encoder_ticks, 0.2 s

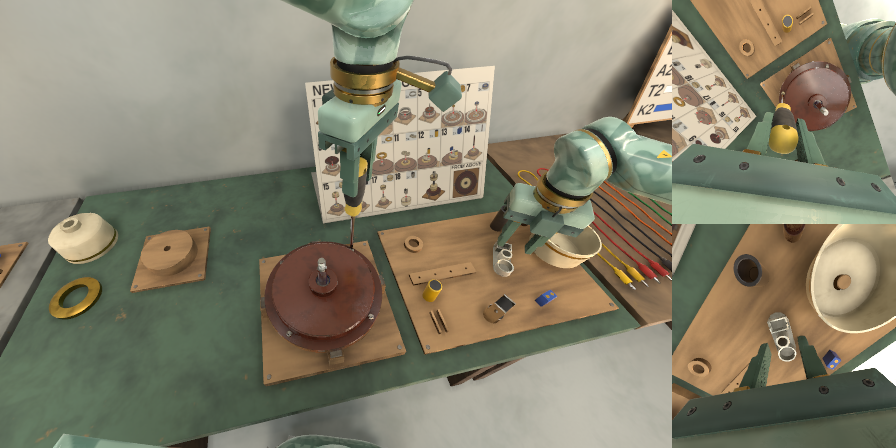R joints 93 55 -95 97 -124 97 31, 509 -311 64, 1 0 -100, -30 -95 0, 39. L joints 138 6 -121 91 157 -82 151, 462 6 239, -2 -1 -100, -89 46 1, 31. Torso joints 290. Base. Head 6 50. Camera 162 7 496, 64 6 -77, 10 -100 0
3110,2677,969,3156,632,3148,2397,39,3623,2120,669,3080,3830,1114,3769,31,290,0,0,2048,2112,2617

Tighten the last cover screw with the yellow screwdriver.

3111,2677,969,3157,632,3148,2397,39,3623,2121,669,3080,3830,1112,3768,22,290,0,0,2048,2113,2618
